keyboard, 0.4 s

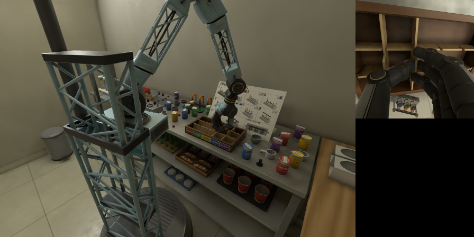R 240 498 835, -15 98 15, -74 -22 64, 0, tips 0 -11 175, 30 5 176, 0 11 179, -30 2 175. Base. Camera 1367, -1 46 89, 100 3 0

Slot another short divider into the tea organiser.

> z5 thumb 0 -11 3 index 0 6 0 middle 0 19 6 ring 0 4 0
